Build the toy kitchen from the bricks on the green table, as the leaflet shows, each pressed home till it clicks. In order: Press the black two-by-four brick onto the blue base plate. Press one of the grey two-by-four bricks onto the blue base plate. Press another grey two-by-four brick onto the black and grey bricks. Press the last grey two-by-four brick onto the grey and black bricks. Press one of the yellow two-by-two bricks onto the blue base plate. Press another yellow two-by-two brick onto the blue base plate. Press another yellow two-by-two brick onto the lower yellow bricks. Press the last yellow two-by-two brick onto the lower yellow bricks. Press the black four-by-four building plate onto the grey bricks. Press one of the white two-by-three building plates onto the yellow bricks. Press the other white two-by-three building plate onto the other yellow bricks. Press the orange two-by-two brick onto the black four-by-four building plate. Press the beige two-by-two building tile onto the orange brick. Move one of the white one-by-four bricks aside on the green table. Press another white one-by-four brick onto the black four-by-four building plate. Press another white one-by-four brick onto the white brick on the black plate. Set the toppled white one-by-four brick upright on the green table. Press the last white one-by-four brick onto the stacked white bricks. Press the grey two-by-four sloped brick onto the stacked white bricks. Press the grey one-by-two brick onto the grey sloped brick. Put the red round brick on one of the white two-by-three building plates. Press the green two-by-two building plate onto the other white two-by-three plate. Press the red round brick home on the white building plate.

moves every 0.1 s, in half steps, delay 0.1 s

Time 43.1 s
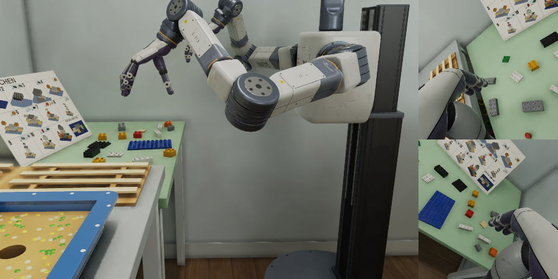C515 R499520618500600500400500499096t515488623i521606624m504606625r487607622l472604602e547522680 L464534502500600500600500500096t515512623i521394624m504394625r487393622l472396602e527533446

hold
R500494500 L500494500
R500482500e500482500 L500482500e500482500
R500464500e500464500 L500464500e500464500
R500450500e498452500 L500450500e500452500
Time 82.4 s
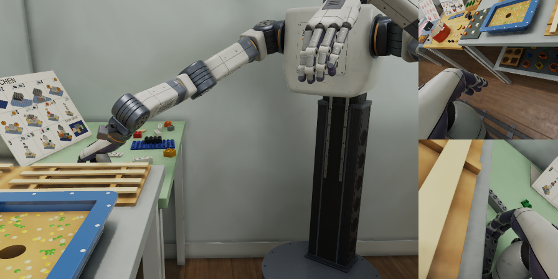C515 R431591478500600500404500527058t515509624i524582625m506582625r491540561l479540556e495532544 L556516425500600500563500577096t515512623i521394624m504394625r487393622l472396602e640515438

R508458539498496500500r500500497l501501498
R514458569498494500500e445520607
R518466593500494498500t502523497r500501497l500501498e448520627
R521472608502492498500e456516633
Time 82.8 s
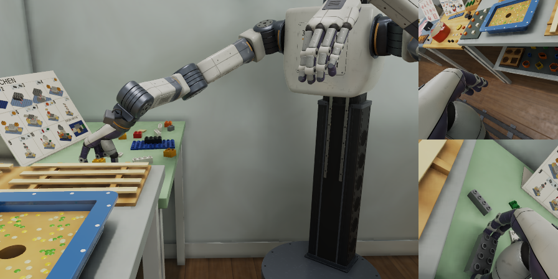C515 R433583490499600500403500524058t515509624i524582625m506582625r491540559l479541553e485535563 L556516425500600500563500577096t515512623i521394624m504394625r487393622l472396602e640515438

R523478610502490498500e467512634
R523482612500488498500r499501499l500501498e475502635
R523484614500486498500e483494635
R523488614500486498500e490484632
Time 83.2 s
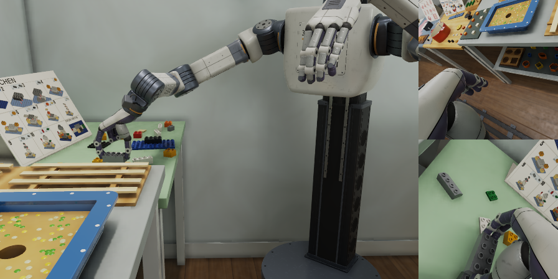C515 R438579512499600500401499516058t515509624i524582625m506582625r490541557l478542551e480536590 L556516425500600500563500577096t515512623i521394624m504394625r487393622l472396602e640515438

R523490616502486498500r500502499
R523492614502486498500
R523494614500486498500
R523496614500486498500
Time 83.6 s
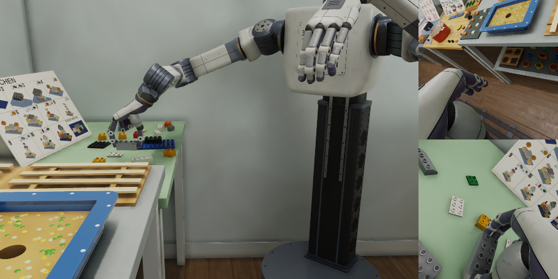C515 R442577534500600500400500507058t515509624i524582625m506582625r490543556l478542551e480530616 L556516425500600500563500577096t515512623i521394624m504394625r487393622l472396602e640515438

R523498614500488498500
R523502614500488498500
R523506614500488498500
R521510612500488498500
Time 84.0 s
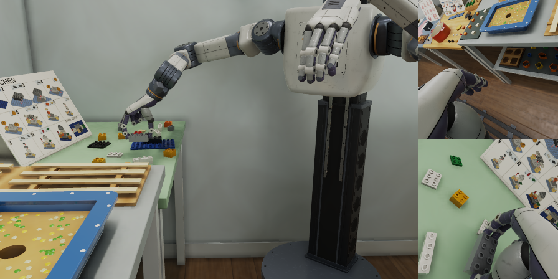C515 R447578557500600500400500498058t515509624i524582625m506582625r490543556l478542551e485511639 L556516425500600500563500577096t515512623i521394624m504394625r487393622l472396602e640515438

R521516610500490498500
R522528604500492500500
R519538587500492500500e529428524
R511544555e513472511
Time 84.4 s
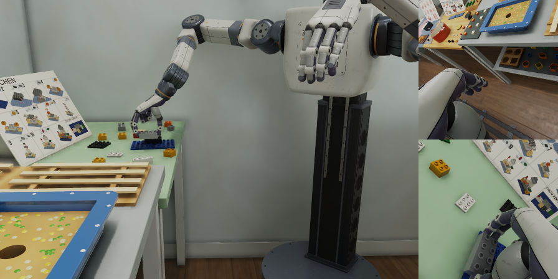C515 R451583578500600500400500491058t515509624i524582625m506582625r490543556l478542551e492489648 L556516425500600500563500577096t515512623i521394624m504394625r487393622l472396602e640515438

R504538526
R501524510
hold
hold
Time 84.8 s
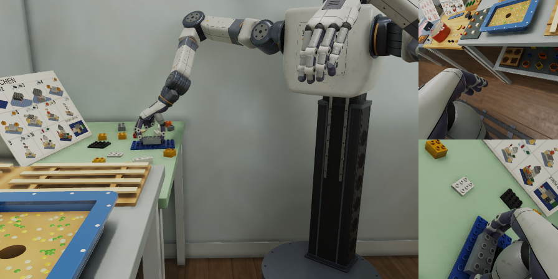C515 R451588581501600500400501491058t515509624i524582625m506582625r490543556l478542551e492489648 L556516425500600500563500577096t515512623i521394624m504394625r487393622l472396602e640515438

hold
R502506504500498502500
R501510508498496502500t500523497i500488499
R501512508
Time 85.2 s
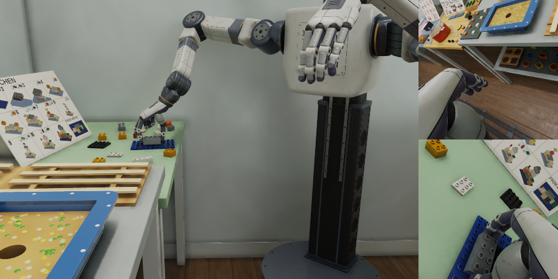C515 R452589582500600500401500489058t515509624i524582625m506582625r490543556l478542551e493489648 L556516425500600500563500577096t515512623i521394624m504394625r487393622l472396602e640515438

R502508504
R502506500
hold
hold
R502502502500502502500
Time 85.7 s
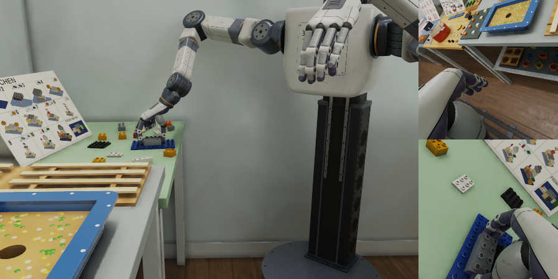C515 R452589582499600499401499489058t515509624i524582625m506582625r490543556l478542551e493489648 L556516425500600500563500577096t515512623i521394624m504394625r487393622l472396602e640515438

R502500502
R502504502
R500506500
R500506500t502522498
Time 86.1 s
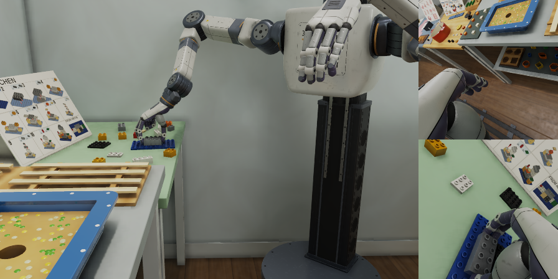C515 R452589582498600499401498490058t515509624i524582625m506582625r490543556l478542551e493489648 L556516425500600500563500577096t515512623i521394624m504394625r487393622l472396602e640515438

R500506500
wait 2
R500502500
R502500502
R502504500500500502500
R500506500
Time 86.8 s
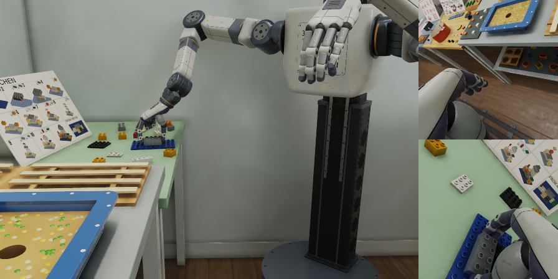C515 R452589582499600499401499490058t515509624i524582625m507582625r490543556l478542551e493489648 L556516425500600500563500577096t515512623i521394624m504394625r487393622l472396602e640515438

R500506500
hold
hold
R500504500
R500500500
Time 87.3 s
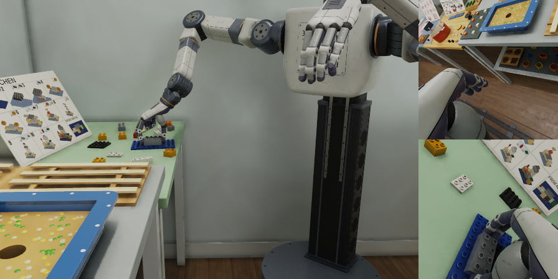C515 R452589582498600499401498490058t515509624i524582625m506582625r490543556l478542551e493489648 L556516425500600500563500577096t515512623i521394624m504394625r487393622l472396602e640515438

R500504500
R500506500
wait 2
R500506500
hold
Rt503523497i498488499m499489498
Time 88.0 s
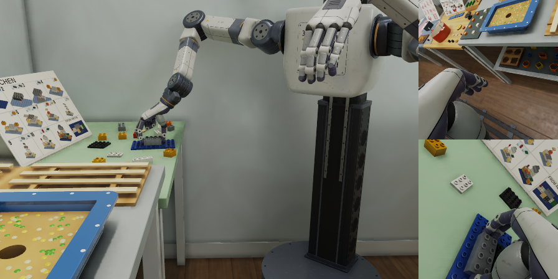C515 R452589582498600499401498489058t516509624i524582625m506582625r490543556l478542551e493489648 L556516425500600500563500577096t515512623i521394624m504394625r487393622l472396602e640515438

hold
R500502500
hold
R500506502
hold
hold
R500506500
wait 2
R500504500
R500500502500498502500
R500504502t501522498
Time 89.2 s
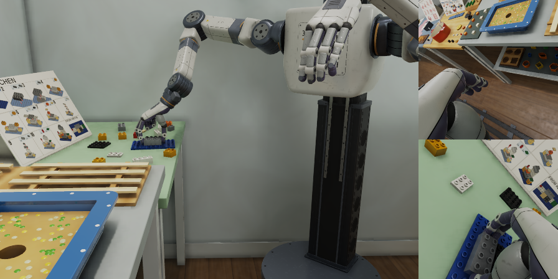C515 R452589582498600499401498489058t516509624i524582626m506582625r490543556l478542551e493489648 L556516425500600500563500577096t515512623i521394624m504394625r487393622l472396602e640515438

R500506500
R500508500
hold
hold
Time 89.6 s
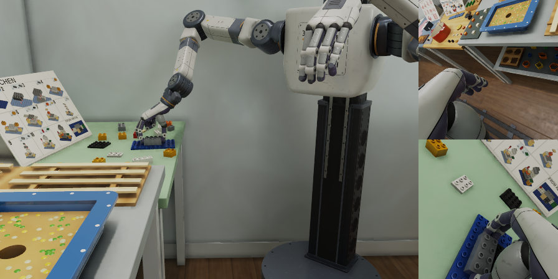C515 R452589583497600499401497489058t516509624i523582626m506582625r490543556l478542551e493489648 L556516425500600500563500577096t515512623i521394624m504394625r487393622l472396602e640515438

R500504500
R500500502
R500504500
R500508500
hold
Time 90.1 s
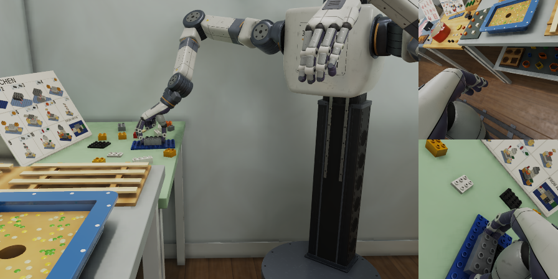C515 R452589583497600499401497489058t516509624i523582626m506582625r490543556l478542551e493489648 L556516425500600500563500577096t515512623i521394624m504394625r487393622l472396602e640515438

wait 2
R500504502t500523497
R500500502
R500504500
R500508500
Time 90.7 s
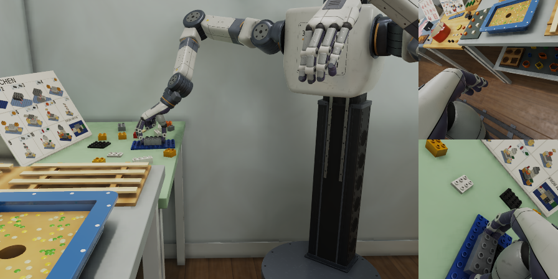C515 R452589583498600499401497489058t516509624i523582626m506582625r490543556l478542551e493488648 L556516425500600500563500577096t515512623i521394624m504394625r487393622l472396602e640515438

hold
hold
hold
R500504502
R500500502
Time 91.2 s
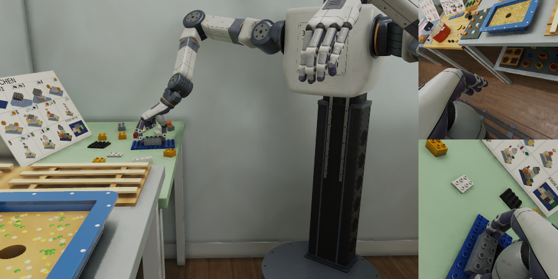C515 R452589583497600499401497489058t515509624i523582626m506582625r490543556l478542551e493489648 L556516425500600500563500577096t515512623i521394624m504394625r487393622l472396602e640515438

R500504502
R500506500
R500508500
hold
hold
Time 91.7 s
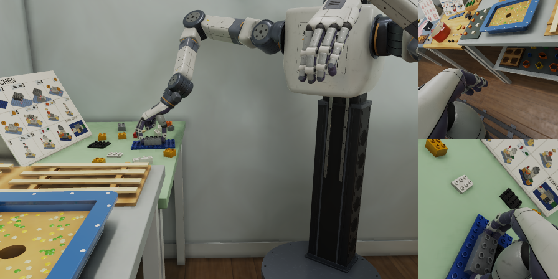C515 R452589583497600499401497489058t515509624i523582626m506582625r490543556l478542551e493489648 L556516425500600500563500577096t515512623i521394624m504394625r487393622l472396602e640515438

R500502502
R500496502
R500496500
R500496500
R500496500
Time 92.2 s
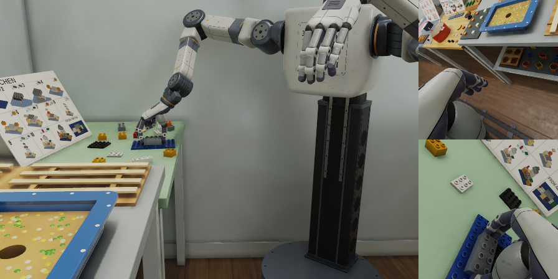C515 R452589583497600499401497489058t515509624i523582626m506582625r490543556l478542551e493488648 L556516425500600500563500577096t515512623i521394624m504394625r487393622l472396602e640515438

hold
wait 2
R500502500
R500504500500502498500
R502506500
